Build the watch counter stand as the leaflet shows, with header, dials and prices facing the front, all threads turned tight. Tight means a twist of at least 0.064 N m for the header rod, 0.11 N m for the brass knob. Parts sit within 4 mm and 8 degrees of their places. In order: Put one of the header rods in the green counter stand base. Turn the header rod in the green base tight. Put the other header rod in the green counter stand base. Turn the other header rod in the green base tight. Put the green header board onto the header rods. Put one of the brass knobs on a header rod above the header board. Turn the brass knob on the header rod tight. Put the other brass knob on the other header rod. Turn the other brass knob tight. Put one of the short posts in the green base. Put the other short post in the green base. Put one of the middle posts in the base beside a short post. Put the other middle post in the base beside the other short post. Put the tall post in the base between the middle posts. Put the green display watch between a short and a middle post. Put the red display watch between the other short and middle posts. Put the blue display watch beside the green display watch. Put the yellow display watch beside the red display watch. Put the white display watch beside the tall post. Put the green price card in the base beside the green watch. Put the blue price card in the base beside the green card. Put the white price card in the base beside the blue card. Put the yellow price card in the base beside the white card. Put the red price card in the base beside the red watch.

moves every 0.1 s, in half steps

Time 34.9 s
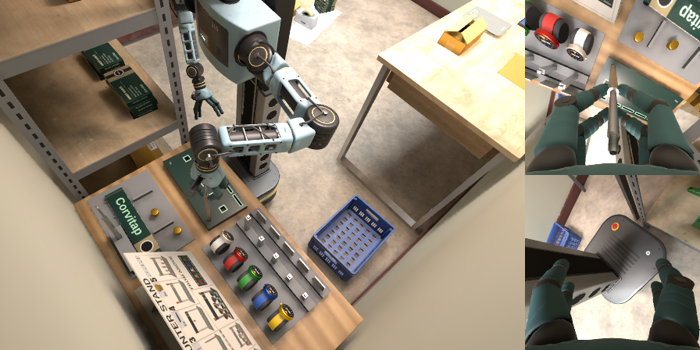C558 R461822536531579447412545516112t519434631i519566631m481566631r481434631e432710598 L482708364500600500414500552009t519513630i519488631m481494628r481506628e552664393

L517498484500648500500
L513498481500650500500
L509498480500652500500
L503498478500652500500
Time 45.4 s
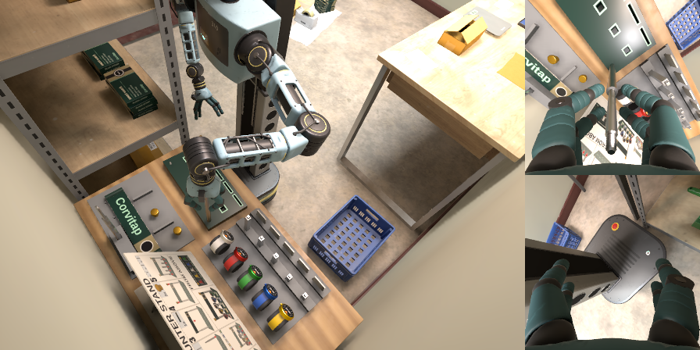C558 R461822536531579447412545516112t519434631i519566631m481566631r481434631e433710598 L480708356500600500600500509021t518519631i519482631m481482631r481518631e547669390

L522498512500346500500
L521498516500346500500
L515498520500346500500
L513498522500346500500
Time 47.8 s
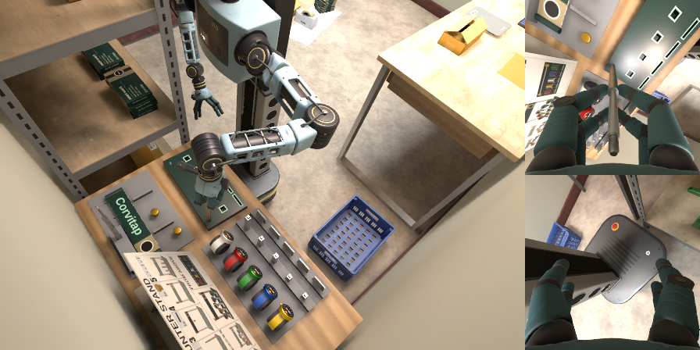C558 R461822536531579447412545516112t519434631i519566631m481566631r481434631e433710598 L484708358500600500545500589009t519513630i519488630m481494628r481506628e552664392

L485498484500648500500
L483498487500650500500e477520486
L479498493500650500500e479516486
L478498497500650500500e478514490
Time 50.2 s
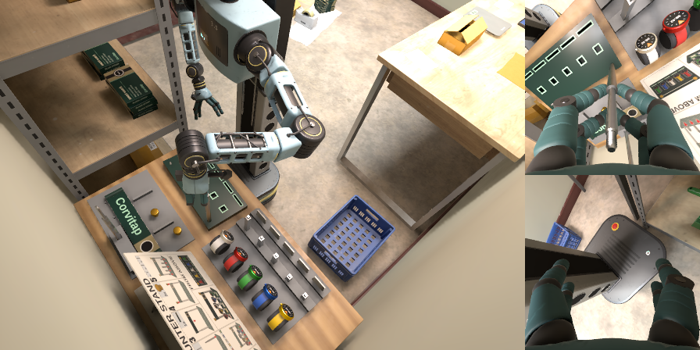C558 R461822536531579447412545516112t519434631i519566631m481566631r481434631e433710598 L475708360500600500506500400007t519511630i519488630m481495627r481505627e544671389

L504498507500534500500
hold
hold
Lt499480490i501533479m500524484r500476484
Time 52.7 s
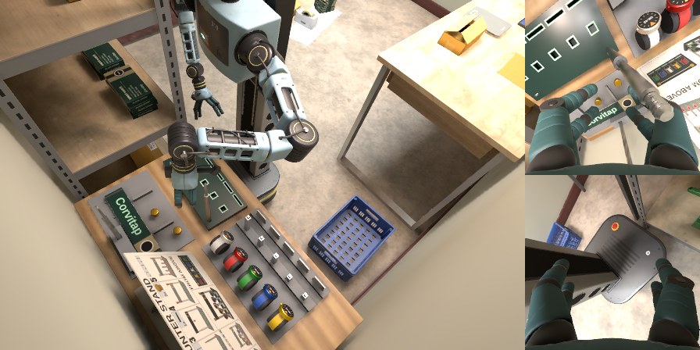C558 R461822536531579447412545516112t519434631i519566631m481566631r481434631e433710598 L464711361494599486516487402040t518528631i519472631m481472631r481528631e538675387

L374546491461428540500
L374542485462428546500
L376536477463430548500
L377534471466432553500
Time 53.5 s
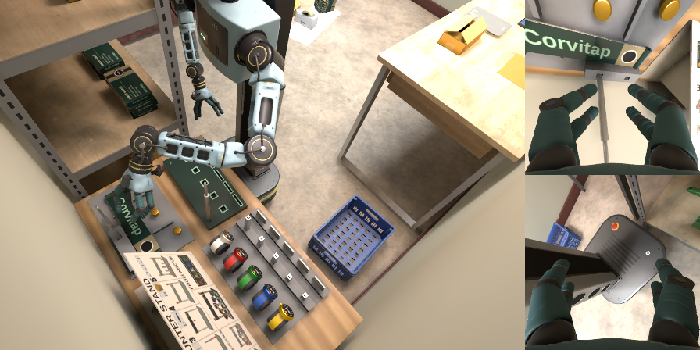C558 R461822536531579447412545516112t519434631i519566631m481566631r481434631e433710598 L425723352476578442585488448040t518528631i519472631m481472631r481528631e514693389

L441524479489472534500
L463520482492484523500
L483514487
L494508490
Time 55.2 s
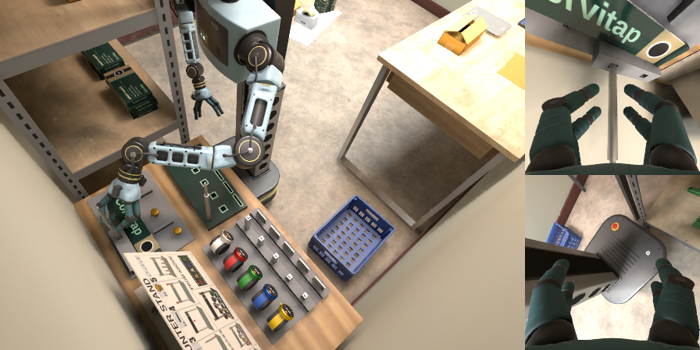C558 R461822536531579447412545516112t519434631i519566631m481566631r481434631e433710598 L416729346472571435592500460031t518522631i519475631m481476631r481524631e507697392

L485540461i500504500m500503500r500497500
L489534468t500495499i500505499m500505499r500494499
L494520482t500499500i500502500m500501500r500499500
L498510491t500501500
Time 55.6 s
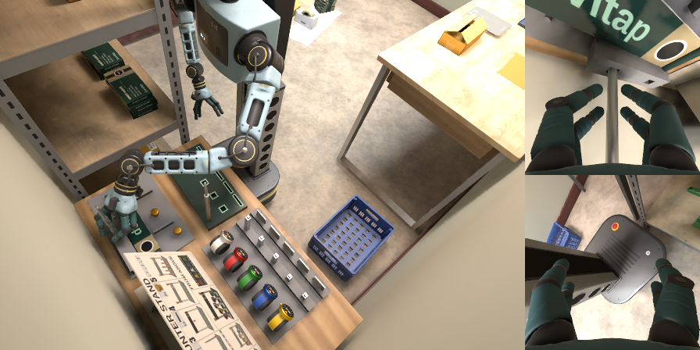C558 R461822536531579447412545516112t519434631i519566631m481566631r481434631e433710598 L413735341472571435592500461023t518519631i519480630m481480631r481519631e504698393

hold
hold
hold
Lt500495500i500504500m500504500r500495500
hold
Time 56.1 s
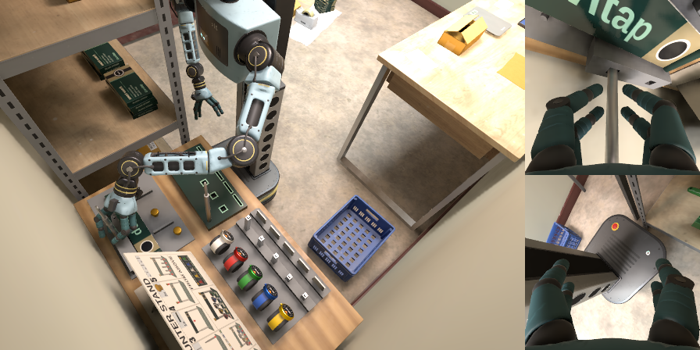C558 R461822536531579447412545516112t519434631i519566631m481566631r481434631e433710598 L413736340472571435592500460025t518521631i519480631m481480631r481520631e503698393

Lt500495500m500504500r500495500
Lt500495500i500504500m500504500r500495500
Lt500495500m500504500r500495500
Lt500495500i500504500m500504500r500495500
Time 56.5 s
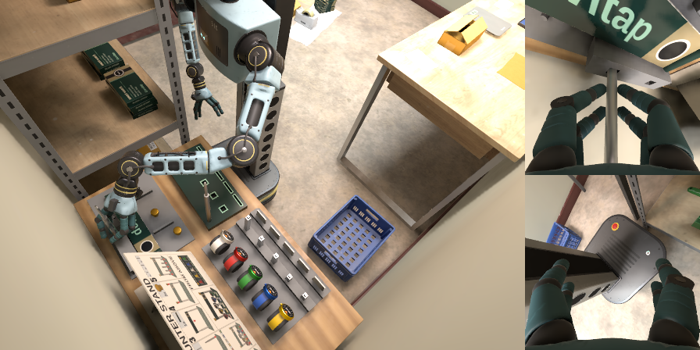C558 R461822536531579447412545516112t519434631i519566631m481566631r481434631e433710598 L413736340472571435592500460014t518514631i519484631m481485631r481514631e503698393

Lt500499500i500499500m500504500
Lt500491496i500513495m500512495r500488495
Lt500484491i500525488m500522488r500478487
Lt500482491i500527486m500522487r500477486
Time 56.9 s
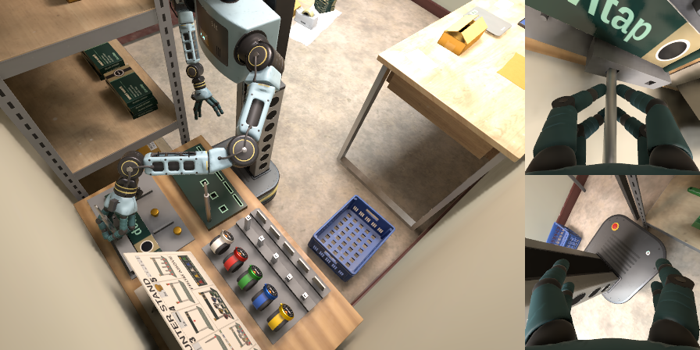C558 R461822536531579447412545516112t519434631i519566631m481566631r481434631e433710598 L413736340472571435592500460009t518511630i519486630m481494628r481505629e503698393

Lt500485492i500525487m500517490r500483489
Lr500484490
Lt500486493
Lt500485493r500483490
Li500526486m500518489r500482489
L501492502
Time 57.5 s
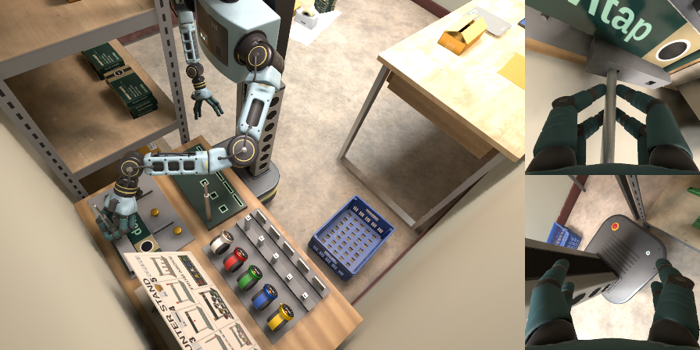C558 R461822536531579447412545516112t519434631i519566631m481566631r481434631e433710598 L413736340472571435592500460008t518510630i519486630m481494628r481504628e503698393

L501482502
L502462500
L502440500
L503422505500504500500
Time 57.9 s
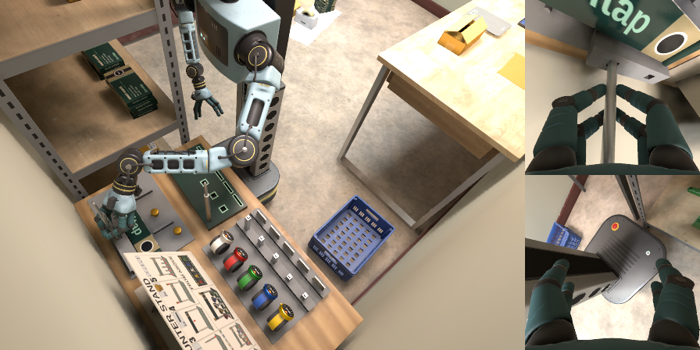C558 R461822536531579447412545516112t519434631i519566631m481566631r481434631e433710598 L413731340472571435592500460008t518510630i519486630m481494628r481504628e503697392

L505412512500508500500
L511420530500522500500
L521438555500540500500
L534464587500564500500
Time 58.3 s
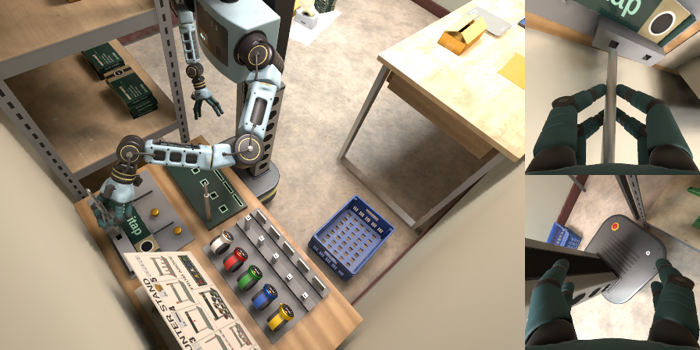C558 R461822536531579447412545516112t519434631i519566631m481566631r481434631e433710598 L414720343468571437589500454008t518510630i519486630m481494628r481504628e508693390

L546488619500586500500
L555506642500604500500
L557516657500612500500
L560520664500618500500
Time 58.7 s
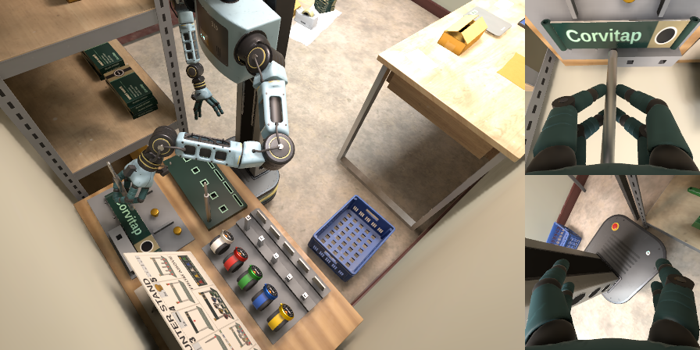C558 R461822536531579447412545516112t519434631i519566631m481566631r481434631e433710598 L421718364440571462553500415008t518510630i519486630m481494628r481504628e530688388

L559520666502618500500
L560520664502618500500
L560518662502618500500
L558520653502612500500
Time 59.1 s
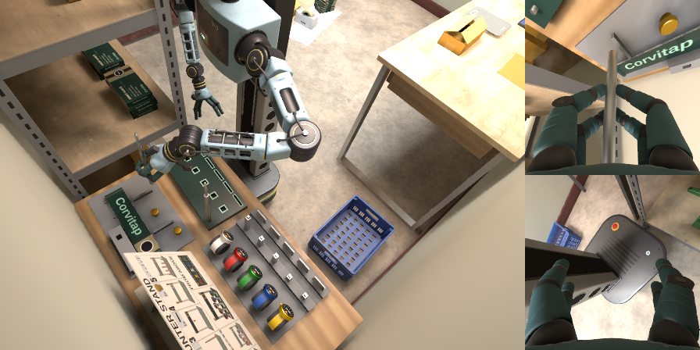C558 R461822536531579447412545516112t519434631i519566631m481566631r481434631e433710598 L430722391430571505492499400008t518510630i519486630m481494628r481504628e545677390

L553520639504604501500
L543520614504586501500
L533522583504564501500
L520520552502540500500
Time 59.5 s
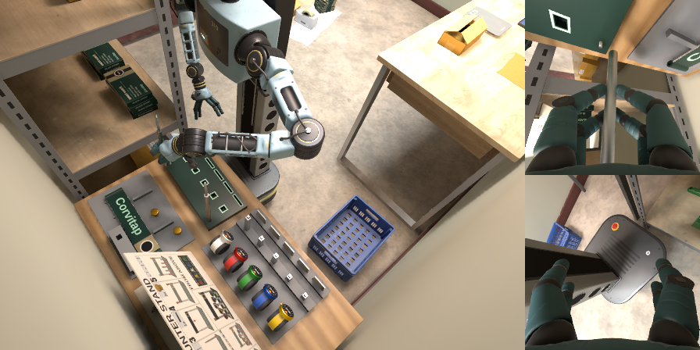C558 R461822536531579447412545516112t519434631i519566631m481566631r481434631e433710598 L438725409440571536448500414008t518510630i519486630m481494628r481504628e546676390

L512516528
L505510514
L503506505
L501502502500502500500
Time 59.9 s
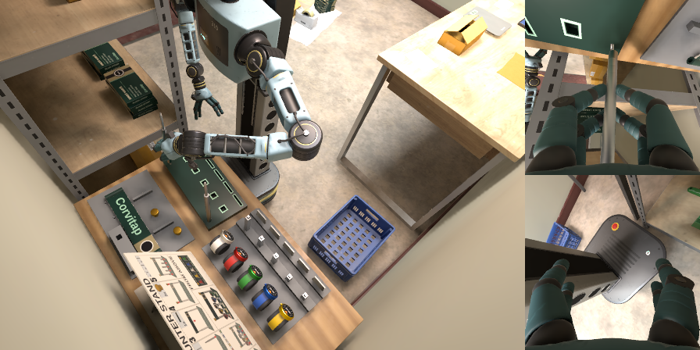C558 R461822536531579447412545516112t519434631i519566631m481566631r481434631e433710598 L439728414445571544438500422008t518510630i519486630m481494628r481504628e546678390

hold
hold
Li500527485
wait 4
L500500502
hold
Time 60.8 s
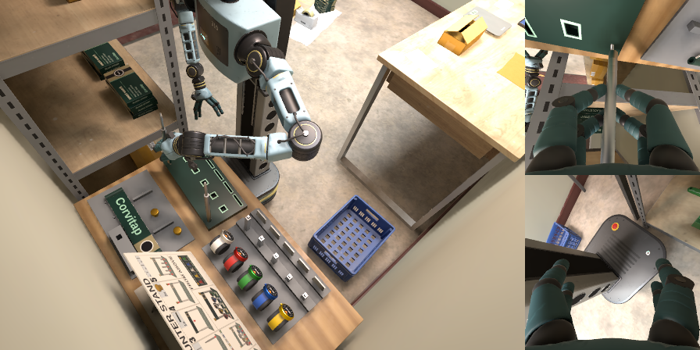C558 R461822536531579447412545516112t519434631i519566631m481566631r481434631e433710598 L439728414445571544437500422008t518510630i519486630m481494628r481504628e545678390

hold
hold
hold
L500500502502500499500
L500504502503498497500
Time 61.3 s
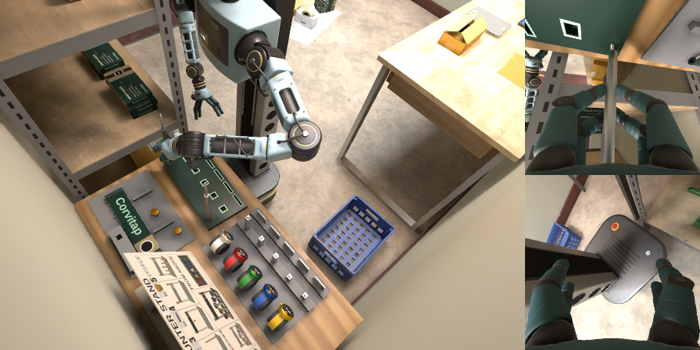C558 R461822536531579447412545516112t519434631i519566631m481566631r481434631e433710598 L439728414445571544437500422008t518510630i519486630m481494628r481504628e545678390

L498506501503498495500
L500512500503498495500
L500514500
L502514500
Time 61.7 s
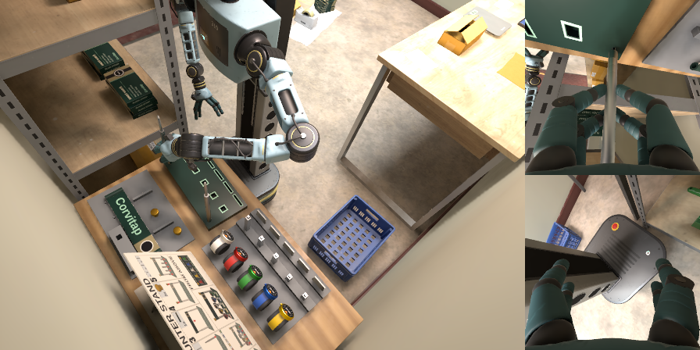C558 R461822536531579447412545516112t519434631i519566631m481566631r481434631e433710598 L439730414446571545438504421008t518510630i519486630m481494628r481504628e544680390

L500510500
hold
L501502502
hold
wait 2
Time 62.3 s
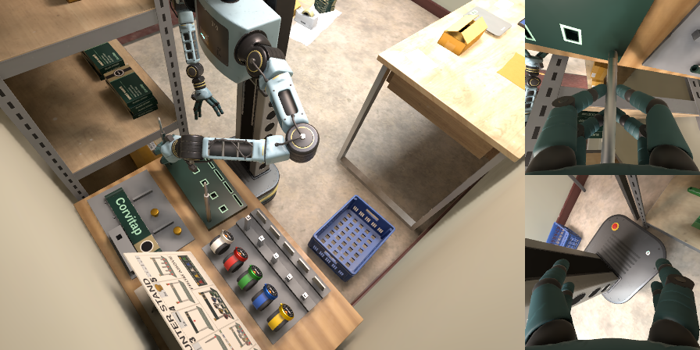C558 R461822536531579447412545516112t519434631i519566631m481566631r481434631e433710598 L439731414447571545438504421008t518510630i519486630m481494628r481504628e544680390

L501502502500502500500
L501502502500510500500
L501502502500522500500e483512496
L501502502500544500500i500527484r500481488
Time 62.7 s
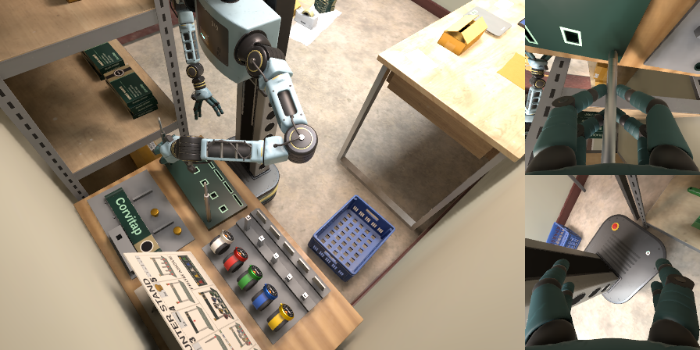C558 R461822536531579447412545516112t519434631i519566631m481566631r481434631e433710598 L439731414450571549433504426008t518511630i519486630m481494628r481504628e543681390

L501502504500566500500i500528484m500519489
L501502504500582500500
L501502504502588500500t501488495i500521489m500515492r500485491
L501502504502576500500t500496498i500508497m500505497r500495497
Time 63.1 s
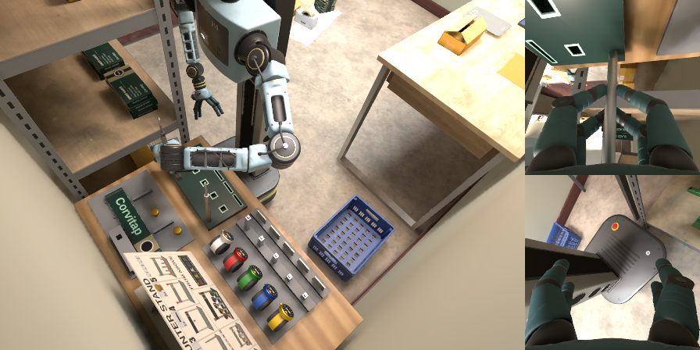C558 R461822536530579447412545516112t519434631i519566631m481566631r481434631e433710598 L440731415470572563411504454008t518511630i519486630m481494628r481505628e532689389

L501502504500560500500t500501500i500499500m500499500r500501500
L501502502500536500500t500503500i500497500m500497500r500503500
L501502502t500505500i500496500m500495500r500505500
Lt500511500i500490500m500489501r500513501
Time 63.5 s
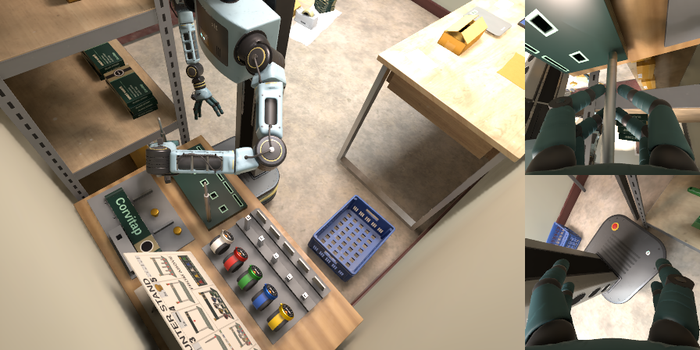C558 R461822536531579447412545516112t519434631i519566631m481566631r481434631e433710598 L440732415488571569402504479015t518514630i519483630m481491628r481508628e523693389

Li500489500m500488502r500513502
Lt500506501i500496501m500490502r500511502
hold
L501492502m500496501r500504501
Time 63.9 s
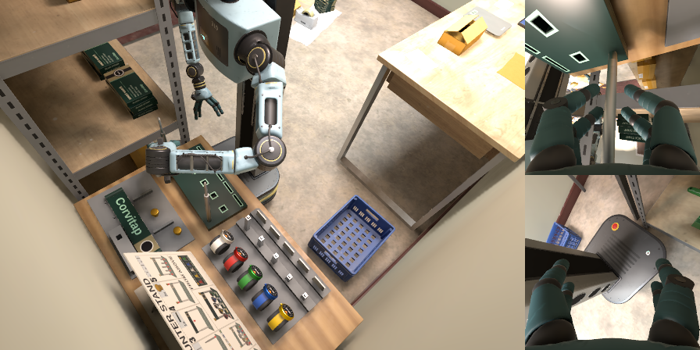C558 R461822536531579447412545516112t519434631i519566631m481566631r481434631e433710598 L440732415488571569402504479032t518523631i519475631m481479630r481521630e522693389

L501480502
L502458500i500501500
L502430500t501500500
L502406500e495466486
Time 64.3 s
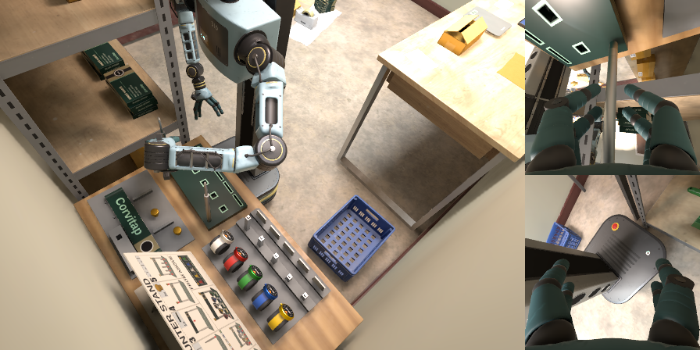C558 R461822536531579447412545516112t519434631i519566631m481566631r481434631e433710598 L440724415488571569402504479031t518523631i519477631m481477631r481523631e522692389

L504388501
L503390503497498497500
L501400504490492491500
L498424508476480481500
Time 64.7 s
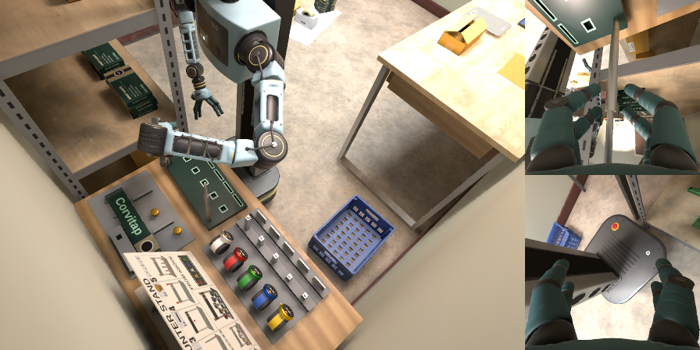C558 R461822536531579447412545516112t519434631i519566631m481566631r481434631e433710598 L440708415488574566403505477030t519523631i519477631m481477631r481523631e521686386

L496454509460468471500
L493482513445456465500
L491500512433450464500
L489508512426446467500
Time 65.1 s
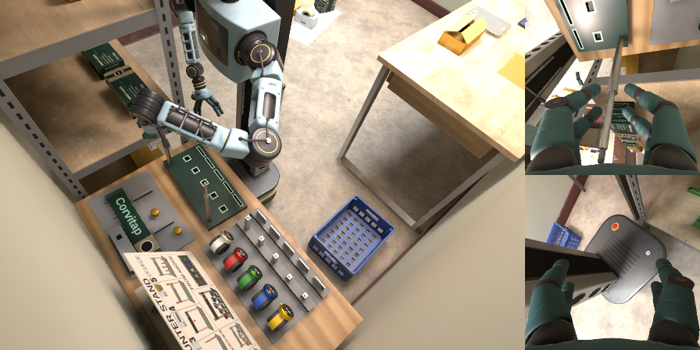C558 R461822536531579447412545516112t519434631i519566631m481566631r481434631e433710598 L439705416492592538413512453030t519523631i519477631m481477631r481523631e516681385

L490510508425442469500e430462499
L491508504437428472500t500498500i500503500m500502500r500498500e441446497
L491506496456406479500t500494498i500508498m500508498r500492498e452446500
L491504487473382485500t500498500i500503500m500502500r500498500e473462499
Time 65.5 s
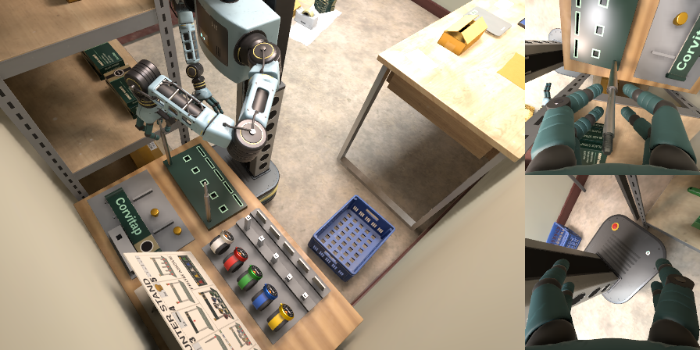C558 R461822536531579447412545516112t519434631i519566631m481566631r481434631e433710598 L437707416499600504442503419023t519520630i519481630m481481630r481519630e506674385

L494502482487364493500t500495499i500508498m500507498r500492498e490480499
L497502479495352497500t499500500i500501500m500501500r500499500
L502500476500348500500t500495499i500508498m500507498r500492498
L506500477500346500500t500499500i500501500m500500501r500500501
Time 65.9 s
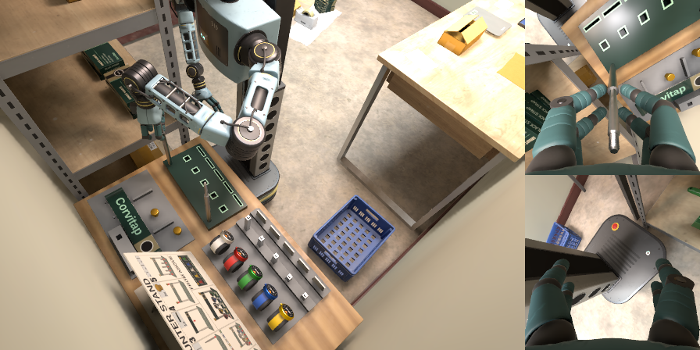C558 R461822536531579447412545516112t519434631i519566631m481566631r481434631e433710598 L437707413500600500507500400017t518518630i519485630m481484629r481515630e505672385

L512498478500346500500t500496499i500506498m500505499r500494499
L517498482500346500500t500502501i500495502m500496502r500505502
L520498485500346500500i500493502e524494496
L524500487500344500500
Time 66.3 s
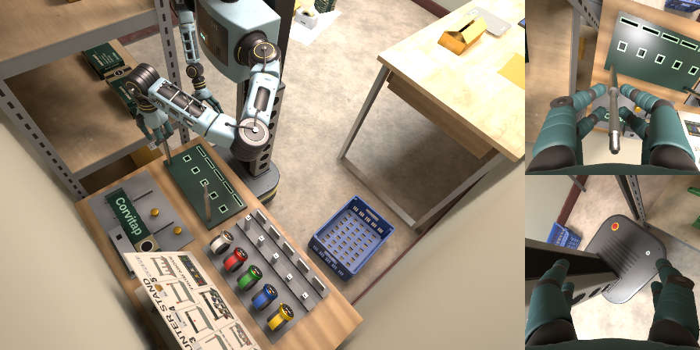C558 R461822536531579447412545516112t519434631i519566631m481566631r481434631e433710598 L439707409500600500586500448019t519518631i519482631m481483631r481517631e508672384

L525500492500344500500i500497501
L525500498502344500500i500501500r500501500
L526498504502346500500i500501500
L524498510502346500500
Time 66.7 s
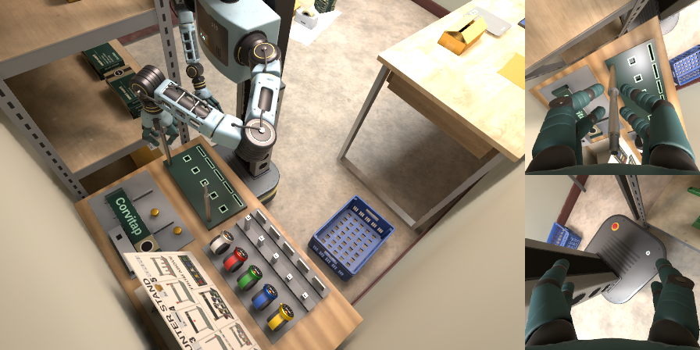C558 R461822536531579447412545516112t519434631i519566631m481566631r481434631e433710598 L443707409500600500595500531021t519518631i519481631m481482631r481518631e512672384

L523498514500346500500
L520500518500346500500e513494499
L515500520500346500500
L511500523500344500500
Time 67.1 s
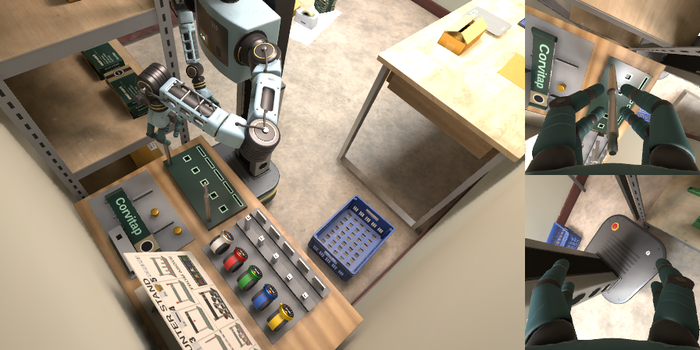C558 R461822536531579447412545516112t519434631i519566631m481566631r481434631e433710598 L445707411500600500540500592021t519518631i519481631m481482631r481518631e514672384

L506498524500344500500
L502498523500358500500t500496500i500506500m500505500r500495500
L501498521502382500500
L501500513502430500500t500496500i500506500m500505500r500495500
